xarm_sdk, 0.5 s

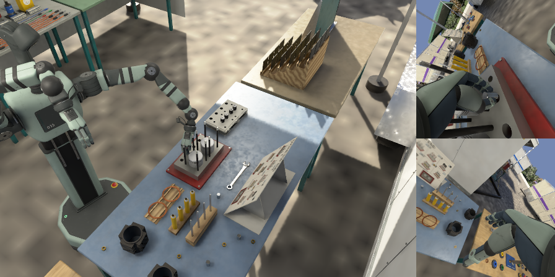R 475 9 556, 0 0 -100, 100 0 0, 81, tips 13 -10 103, 18 89 104, 3 90 105, -11 90 102. L 452 478 79, 10 2 -99, -49 87 -3, 11, tips 12 -28 104, 20 -51 105, 5 -53 105, -9 -36 47. Base. Camera 1397 -194 1428, -51 44 -74, 67 74 -1
right.set_servo_cartesian([475.0, 8.6, 556.0, -179.9, 0.1, 90.0])
right.set_gripper_position(850)
right.move_thumb(12.5, -10.3, 103.3)
right.move_index(17.8, 89.0, 104.3)
right.move_middle(3.3, 89.6, 105.3)
right.move_ring(-10.6, 89.9, 102.2)
left.set_servo_cartesian([452.0, 477.6, 78.5, -178.3, 5.9, -150.2])
left.set_gripper_position(119)
left.move_thumb(12.4, -28.1, 103.8)
left.move_index(20.1, -51.2, 105.0)
left.move_middle(5.4, -52.6, 104.8)
left.move_ring(-8.5, -36.0, 46.7)
base.move(0.0, 0.0, 0.0)

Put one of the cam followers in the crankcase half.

right.set_servo_cartesian([474.6, 8.3, 556.3, -179.9, 0.1, 90.0])
left.set_servo_cartesian([454.6, 453.9, 81.3, -177.4, 11.3, -150.1])
left.set_gripper_position(0)
left.move_thumb(13.6, -37.3, 101.1)
left.move_index(19.0, -47.9, 104.2)
left.move_middle(4.4, -46.7, 102.8)
left.move_ring(-8.5, -36.0, 46.6)
